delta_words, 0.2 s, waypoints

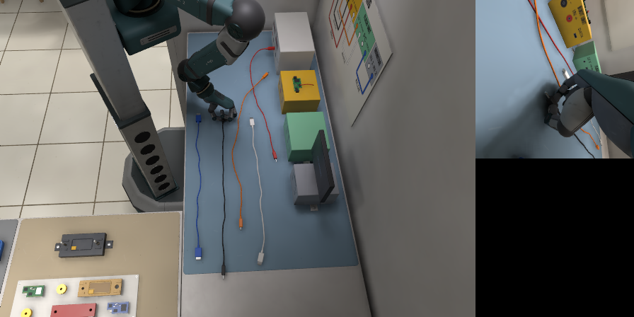R -38 1078 719, -2 92 -38, 100 -1 -6, 0, tips 18 36 106, 19 57 108, 6 44 66. Base. Camera 1076, 1 88 47, 100 -1 0

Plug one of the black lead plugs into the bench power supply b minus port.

R left 7 up 1 away 46 tipaway 9 cw 4 tipright 2 close 1t501509496i501491495m500500498 B500500500
